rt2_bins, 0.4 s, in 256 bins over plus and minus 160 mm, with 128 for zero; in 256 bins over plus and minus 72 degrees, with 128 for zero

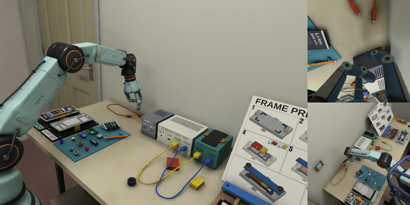R 607 59 115, 13 -19 -97, 68 -70 23, 36, tips 0 28 103, 22 13 146, -22 12 146. Base. Camera -98 -731 565, 68 64 -37, 70 -71 6

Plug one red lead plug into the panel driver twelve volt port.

0 143 198 101 119 117 104 190 128 128 128 128 128 128 128 128 128 128 128 128
